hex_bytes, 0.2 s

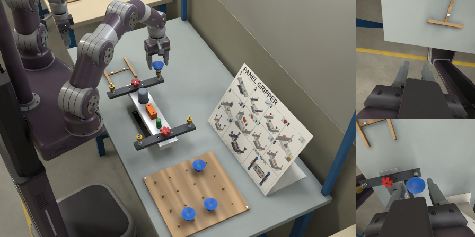R -82 1282 1457, 0 100 0, 92 0 40, 61. L -492 1282 1614, 0 100 0, 39 0 -92, 37. Base. Camera 1448, 0 74 67, 100 0 0

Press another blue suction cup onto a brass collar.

7857E47158148089165A68008008008008008009B3800800800
